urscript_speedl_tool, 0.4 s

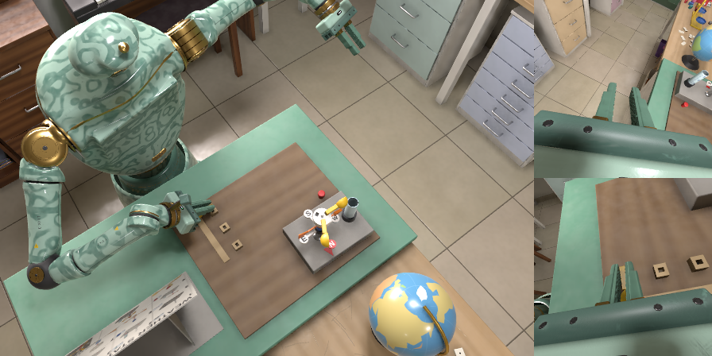R -210 1129 488, 64 63 44, 57 0 -82, 9. L 218 923 874, 64 57 -52, -62 -1 -78, 22. Camera 1201, -3 89 45, 100 4 0

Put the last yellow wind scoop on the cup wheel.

speedl(in_tool([0.178, 0.106, -0.025, -0.41, 0.00, 0.33]), a=5) # right
rq_move(254) # right
speedl(in_tool([0.000, 0.000, 0.000, 0.00, 0.00, 0.00]), a=5) # left
rq_move(204) # left
